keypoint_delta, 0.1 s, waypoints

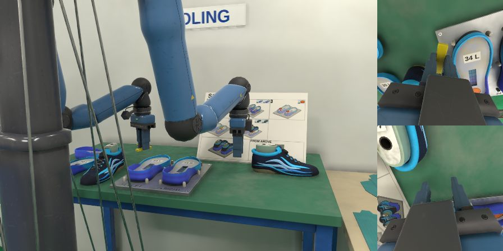R 168 278 1079, 0 100 0, -26 0 -97, 43. L -178 277 1191, 0 100 2, 71 1 -70, 17. Base. Camera 1205, 0 17 99, 100 2 0

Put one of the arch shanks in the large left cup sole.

R510499505507500499496501503 L515496450500500512501501495 B500500500
